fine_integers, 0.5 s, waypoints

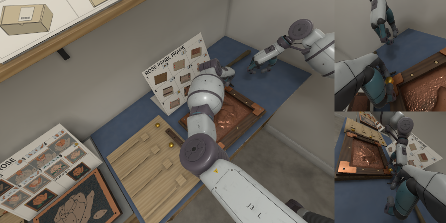R 681 -345 905, 0 0 -100, 53 85 0, 11, tips 24 36 133, 26 81 135, 8 54 93. L 756 -188 846, 1 -5 -100, -18 98 -5, 9, tips 25 -39 132, 26 -80 135, 9 -56 78. Base. Camera 341 328 1607, 52 -16 -84, -52 -84 -16
68123,-34498,90462,8612,30182,47,1130,2402,3575,13321,2585,8085,13506,847,5405,9298,75551,-18771,84639,-2810,31216,-793,864,2497,-3875,13159,2639,-7958,13470,880,-5600,7829,0,0,0

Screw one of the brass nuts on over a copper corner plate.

68151,-34549,90489,8609,30182,70,1140,2369,3538,13346,2571,8088,13509,847,5410,9314,75373,-19131,84532,5416,31035,-800,0,2586,-4350,13061,2739,-7349,13281,883,-5603,7820,-13,-10,1
